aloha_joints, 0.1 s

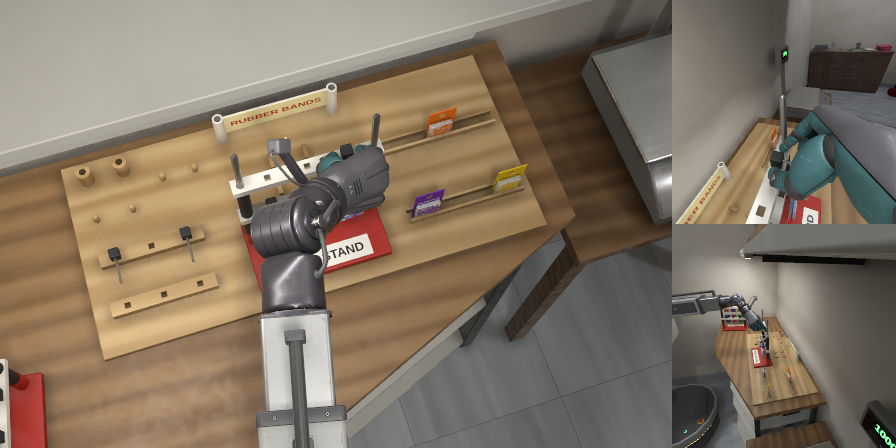R joints 18 98 83 -37 -58 100, 703 -307 255, 63 -10 -77, -12 -99 2, 9, tips 15 28 122, 15 67 123, 6 35 84, -8 31 76, -18 32 66. Torso joints 636. Camera 230 -79 1324, 33 -15 -93, -39 -92 1
[0.322, 1.713, 0.083, -0.638, -1.010, 1.754, 0.09, 0.015, 0.028, 0.122, 0.015, 0.067, 0.123, 0.006, 0.035, 0.084, -0.008, 0.031, 0.076, -0.018, 0.032, 0.066, 0.636]

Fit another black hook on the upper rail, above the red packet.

[0.322, 1.713, 0.083, -0.638, -1.011, 1.754, 0.09, 0.015, 0.028, 0.122, 0.015, 0.067, 0.123, 0.006, 0.036, 0.086, -0.008, 0.032, 0.077, -0.018, 0.033, 0.071, 0.636]
